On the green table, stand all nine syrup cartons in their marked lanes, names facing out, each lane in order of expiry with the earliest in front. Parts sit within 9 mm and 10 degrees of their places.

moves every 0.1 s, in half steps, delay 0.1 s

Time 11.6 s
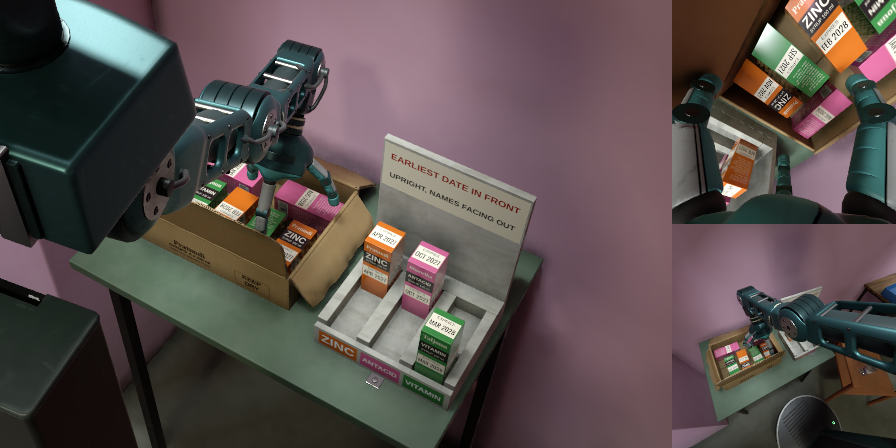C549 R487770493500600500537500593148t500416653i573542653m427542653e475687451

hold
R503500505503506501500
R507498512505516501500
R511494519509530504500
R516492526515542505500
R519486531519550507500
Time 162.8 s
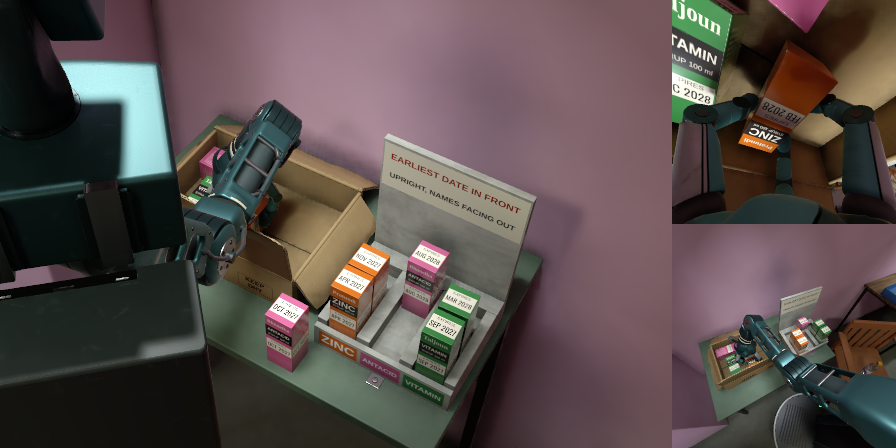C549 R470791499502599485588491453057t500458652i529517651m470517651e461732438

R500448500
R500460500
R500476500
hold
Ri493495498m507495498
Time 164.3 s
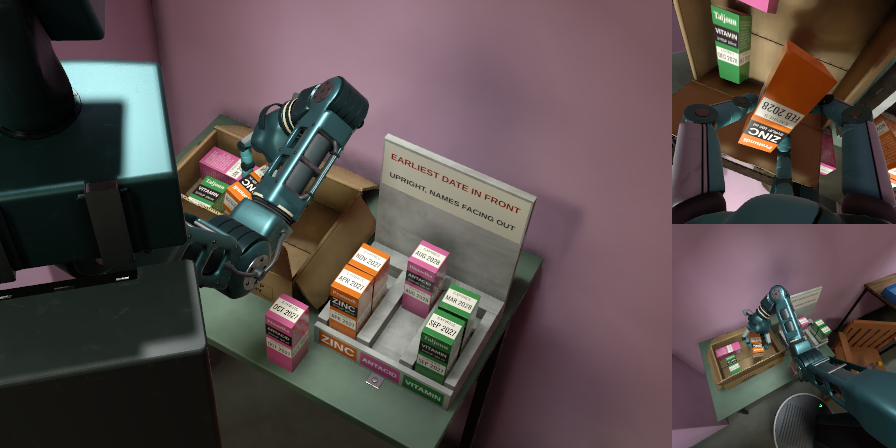C549 R483758490467594497566521428056t500458652i529517651m471517651e475731431

R548430437508538539500i493494498m507493498
R540446426510538539500i493494498m506493498
R535462414510540539500i494493498m506493498
R532476402511542543500i493493498m506493498
R526488393511544545500i493493498m506493498
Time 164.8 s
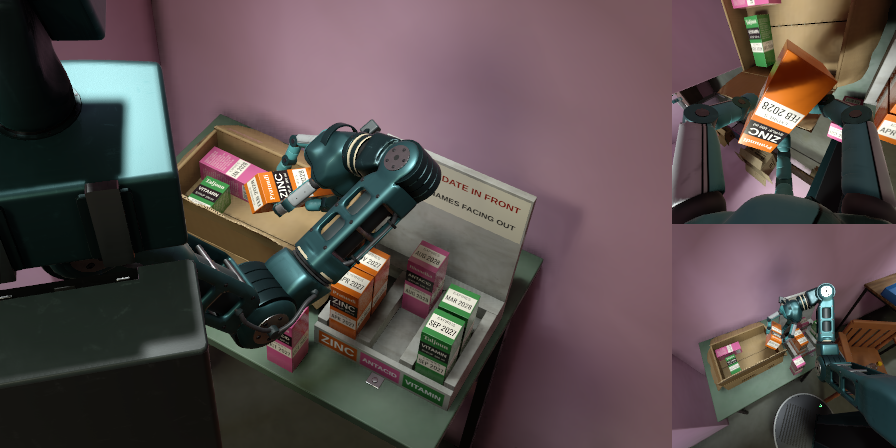C549 R494744470439575524523546414056t500458652i529517651m471517651e480736412

R522498393513546547500i494493498m506493498
R512508399513548547500i494493497m506493497
R502518402513548547500i494493497m506492498
R498526408511548545500i494493497m506492498
R495532412511548545500i494493498m506492498
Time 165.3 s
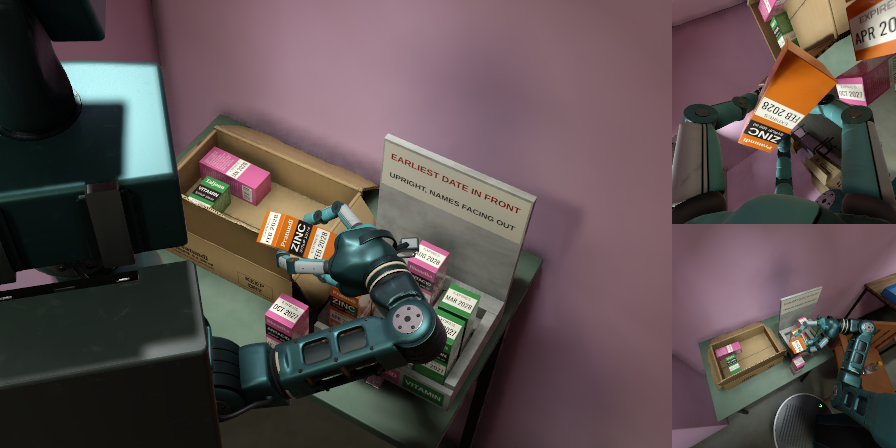C549 R497746444433541562462553424056t500458652i529517651m471517651e464745392

R499538422511546545500i494493498m506492498
R504544438511544545500i494493498m506492498
R510556459511544543500i494492498m506492498
R519570477511546545500i494492498m506492498
R523582489511546545500i494492498m506492498
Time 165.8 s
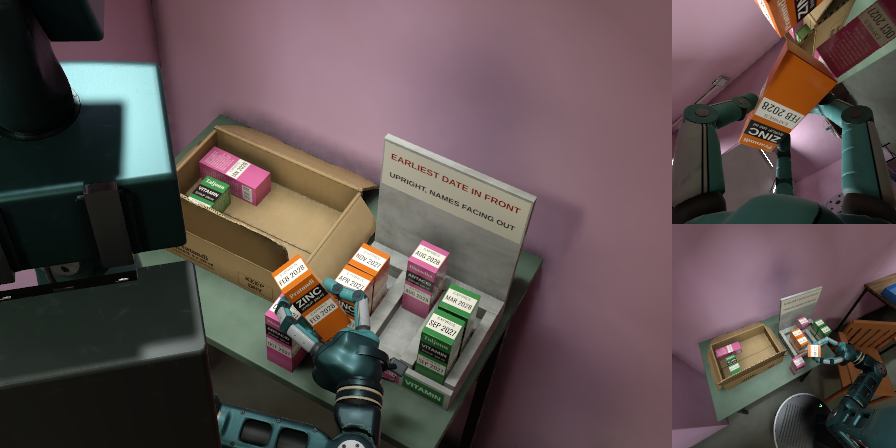C549 R500758429457507590416535458056t500458652i529517651m471517651e448747390

R520588495511546547500i494492498m506492498
R516588499509544543500i494492497m505492497
R510584505508538537500i495492497m505492497
R506574506504528526500i495492497m505492497
R504560506501516514500i495492498m505492498
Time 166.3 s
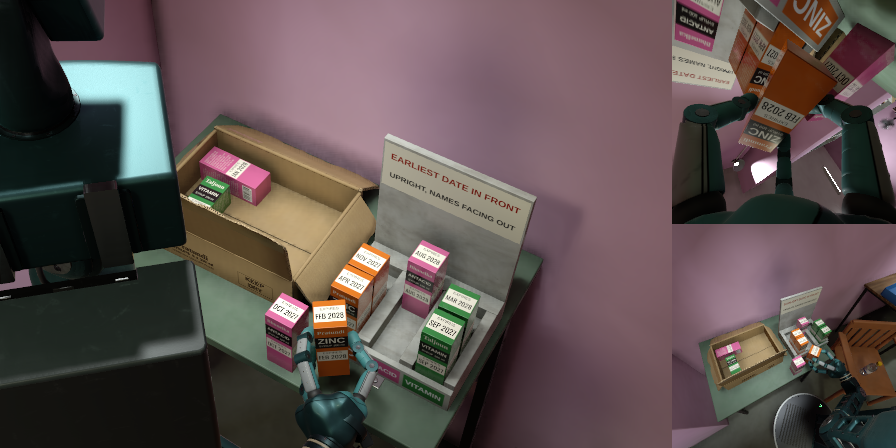C549 R505779430494488599400503494056t500458652i529517651m471517651e442748392

R504546504500506506500i495493498m505492498
R502532502i496492498m505492498
R500522500i496492498m505492498
R498516500i496492498m505492498
R500510500i496492498m505492498
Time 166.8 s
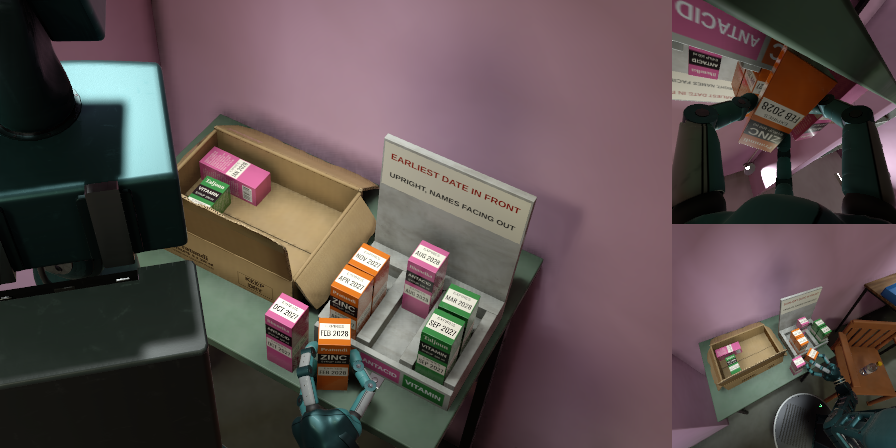C549 R505788430497488599400500497056t500458652i529517651m471517651e447747390

Ri496492498m505492498
R500500500i496492498m504492498
R500500500i496492498m504492498
Ri496492498m504492498
Rt500507499i498496499m502496499
Rt500499500i499500500m501500500
Ri501501500m499500500
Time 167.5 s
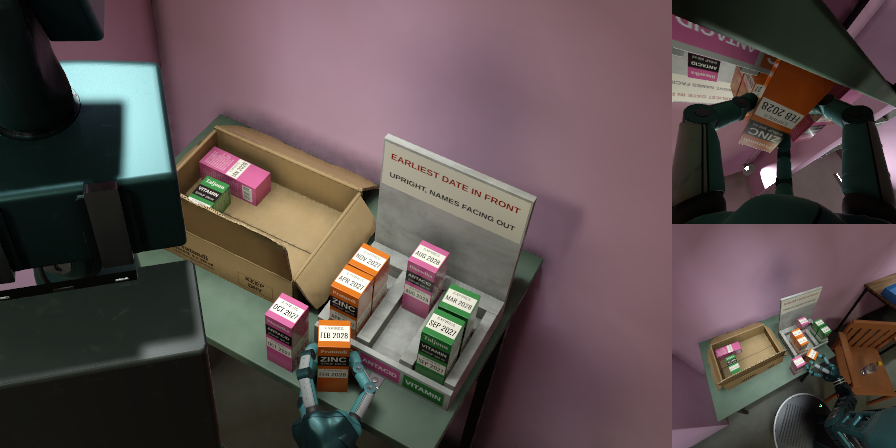C549 R505789430497489599400500497058t500456653i529517651m471517651e447747390

Rt500499500i502501500m498501500
Rt500499500i502501500m498501500
Rt500498500i503502500m497502500
Rt500496500i508505501m492505501
hold
Rt500499500
